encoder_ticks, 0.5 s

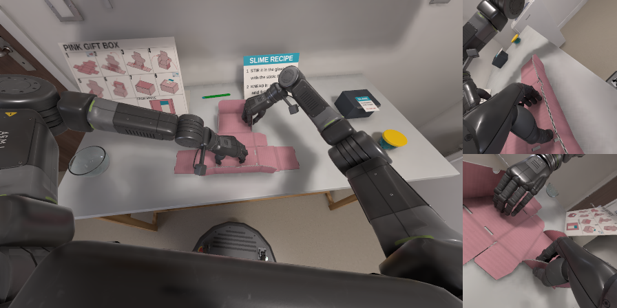R joints 69 12 -53 53 91 -81 -81, 572 -24 832, 10 11 -99, -30 95 7, 0, tips 16 39 124, 22 52 126, 5 51 123, -12 48 123, -28 49 110. L joints 95 40 -114 120 64 -33 12, 383 46 818, 11 2 -99, -22 97 -1, 66, tips 15 -7 125, 21 -87 125, 4 -87 125, -12 -88 121, -27 -90 109. Torso joints 251. Base. Head 6 54. Camera 100 10 1325, 53 6 -85, 10 -99 -1
2828,2190,1441,2649,3078,1129,1130,0,16,39,124,22,52,126,5,51,123,-12,48,123,-28,49,110,3129,2508,751,3414,2772,1669,2185,66,15,-7,125,21,-87,125,4,-87,125,-12,-88,121,-27,-90,109,251,0,0,2048,2115,2659

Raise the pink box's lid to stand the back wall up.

2759,2335,1443,3005,2983,1282,1212,0,20,70,107,18,29,115,4,46,121,-11,41,119,-27,50,109,3108,2507,743,3402,2751,1681,2183,51,15,-15,125,24,-96,125,4,-87,125,-12,-87,121,-27,-90,109,249,0,0,2048,2115,2659
